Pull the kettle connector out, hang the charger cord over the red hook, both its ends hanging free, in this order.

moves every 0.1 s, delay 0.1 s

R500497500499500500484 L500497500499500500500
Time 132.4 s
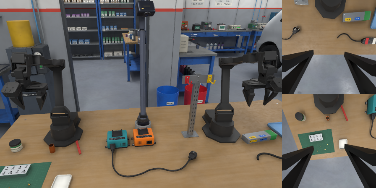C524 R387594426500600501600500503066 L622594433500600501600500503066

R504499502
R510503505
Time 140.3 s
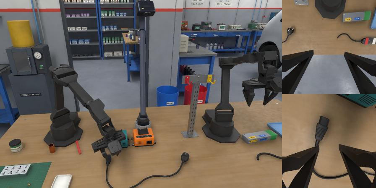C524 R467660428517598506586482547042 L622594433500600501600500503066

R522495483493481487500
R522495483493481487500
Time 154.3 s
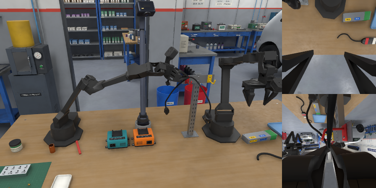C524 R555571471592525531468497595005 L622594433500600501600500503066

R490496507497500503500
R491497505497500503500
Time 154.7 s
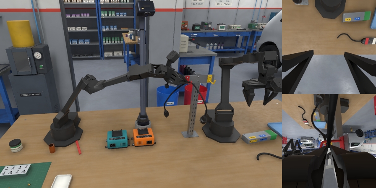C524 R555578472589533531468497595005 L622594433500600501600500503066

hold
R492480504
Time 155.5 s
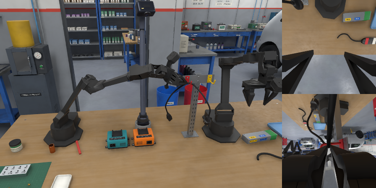C524 R555579473589535531468497595005 L622594433500600501600500503066

hold
hold
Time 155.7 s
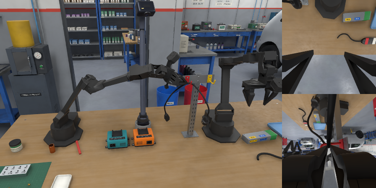C524 R555579473589535531468497595005 L622594433500600501600500503066

hold
R492479503
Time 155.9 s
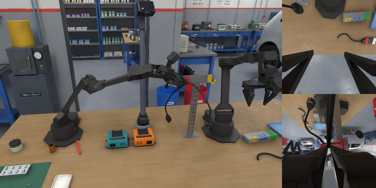C524 R555579473589535531468497595005 L622594433500600501600500503066

hold
R492479503499500497512
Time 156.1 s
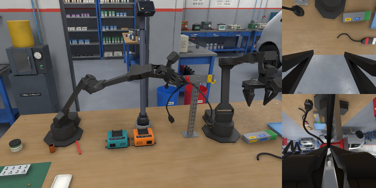C524 R555579473589535531468497595005 L622594433500600501600500503066

R493480502
R493479501
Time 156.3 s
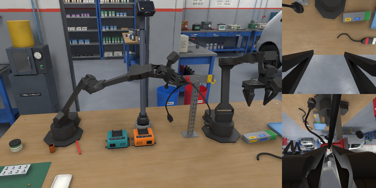C524 R555579473589535530468497595016 L622594433500600501600500503066

R489476499
R483472496
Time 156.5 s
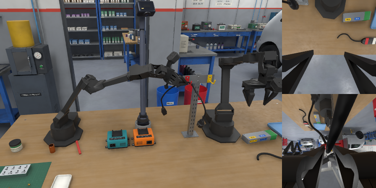C524 R555579473588536531468497595017 L622594433500600501600500503066

R473466487
R462457477499500495500
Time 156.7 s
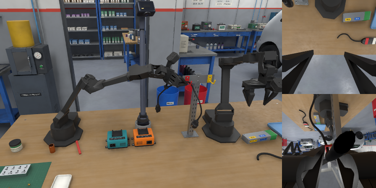C524 R554580472588536531468497595017 L622594433500600501600500503066

R458448465499500494500
R459444457499501493500
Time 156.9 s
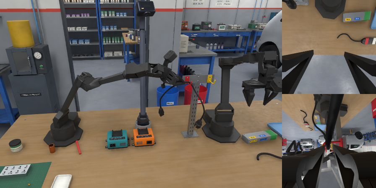C524 R549576469588536531467498595017 L622594433500600501600500503066

R465452456
R471460461499500496500
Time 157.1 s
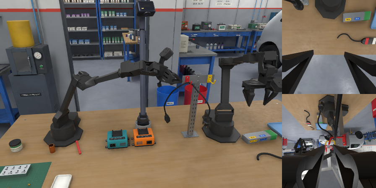C524 R544572461588536531468498595017 L622594433500600501600500503066

R478467472
R485478482500499498500
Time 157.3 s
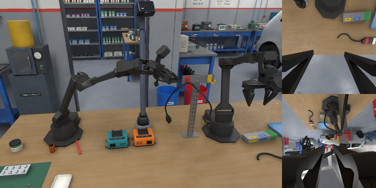C524 R540567454589535530469499595017 L622594433500600501600500503066

R493490490
hold
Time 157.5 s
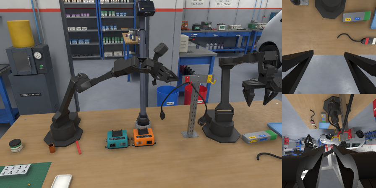C524 R538566451589535530468498595017 L622594433500600501600500503066

R497489500
hold
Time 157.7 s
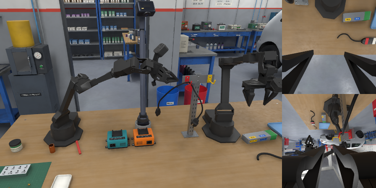C524 R538566450589535530468498595017 L622594433500600501600500503066

hold
hold
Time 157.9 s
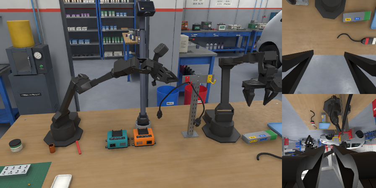C524 R538566450589535531468498595017 L622594433500600501600500503066

hold
hold
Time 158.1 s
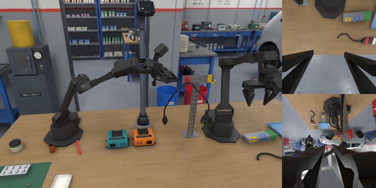C524 R538566450589535531468498595017 L622594433500600501600500503066

hold
hold
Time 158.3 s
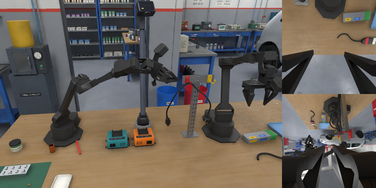C524 R538566450589535531468498595017 L622594433500600501600500503066

hold
hold
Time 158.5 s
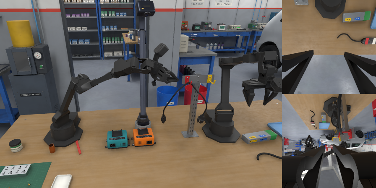C524 R538566450589535531468498595017 L622594433500600501600500503066

hold
hold
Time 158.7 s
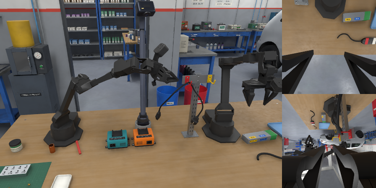C524 R538566450589535531468498595017 L622594433500600501600500503066

hold
hold
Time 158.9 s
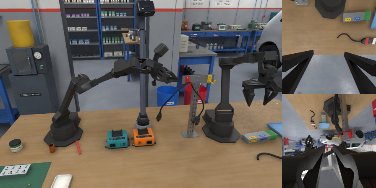C524 R538566450589535531468498595017 L622594433500600501600500503066

hold
hold
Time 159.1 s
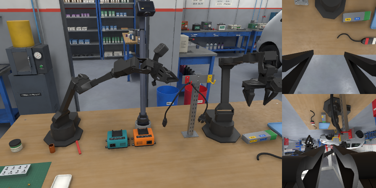C524 R538566450589535531468498595017 L622594433500600501600500503066

hold
hold
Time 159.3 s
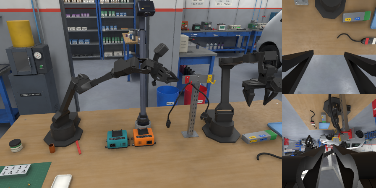C524 R538566450589535531468498595017 L622594433500600501600500503066

hold
hold
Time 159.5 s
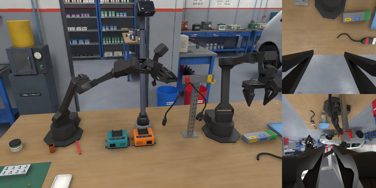C524 R538566450589535531468498595017 L622594433500600501600500503066

hold
hold
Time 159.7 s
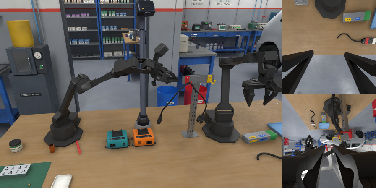C524 R538566450589535531468498595017 L622594433500600501600500503066

hold
hold
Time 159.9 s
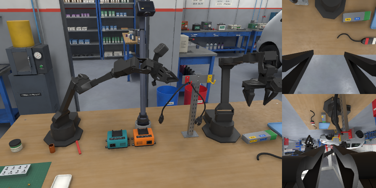C524 R538566450589535531468498595017 L622594433500600501600500503066

hold
hold
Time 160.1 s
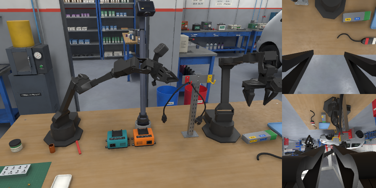C524 R538566450589535531468498595017 L622594433500600501600500503066

hold
hold
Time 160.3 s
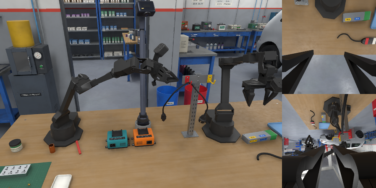C524 R538566450589535531468498595017 L622594433500600501600500503066

hold
hold
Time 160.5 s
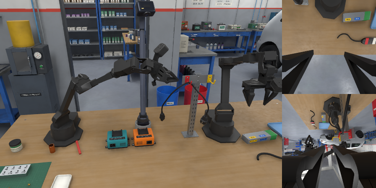C524 R538566450589535531468498595017 L622594433500600501600500503066

hold
hold
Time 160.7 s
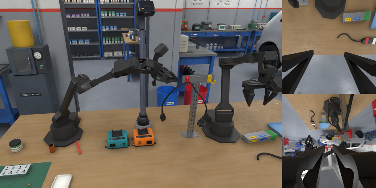C524 R538566450589535531468498595017 L622594433500600501600500503066

hold
hold
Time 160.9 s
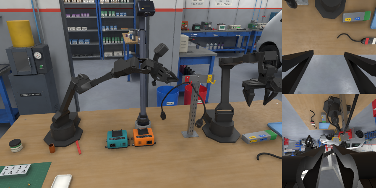C524 R538566450589535531468498595017 L622594433500600501600500503066

hold
hold
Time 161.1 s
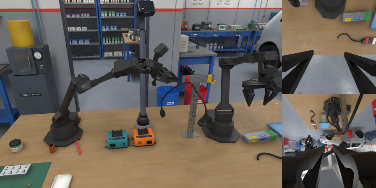C524 R538566450589535531468498595017 L622594433500600501600500503066

hold
hold
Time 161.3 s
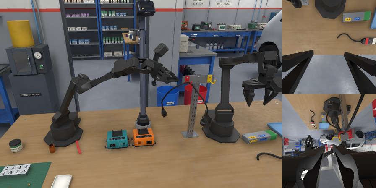C524 R538566450589535531468498595017 L622594433500600501600500503066

hold
hold
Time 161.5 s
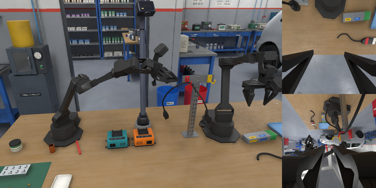C524 R538566450589535531468498595017 L622594433500600501600500503066

hold
hold
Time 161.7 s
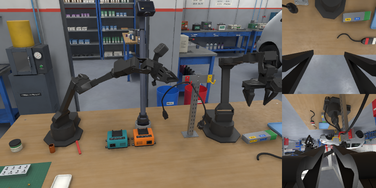C524 R538566450589535531468498595017 L622594433500600501600500503066

hold
hold
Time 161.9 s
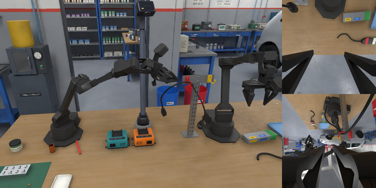C524 R538566450589535531468498595017 L622594433500600501600500503066

hold
hold
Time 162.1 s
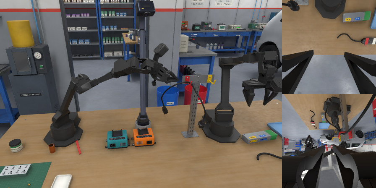C524 R538566450589535531468498595017 L622594433500600501600500503066

hold
hold
